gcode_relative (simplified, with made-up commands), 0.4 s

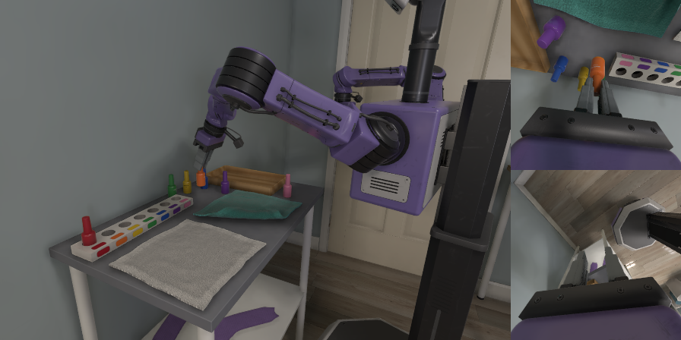R 371 -270 193, 1 0 -100, -98 18 -1, 34. L 579 289 125, 41 11 -91, -26 97 0, 14. Base. Camera -145 863 390, 62 -73 -29, -76 -65 2

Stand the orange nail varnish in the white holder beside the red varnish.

T2 G91 G1 X-10.8 Y88.1 Z22.5 A0.0 B0.0 C0.0 S0.3
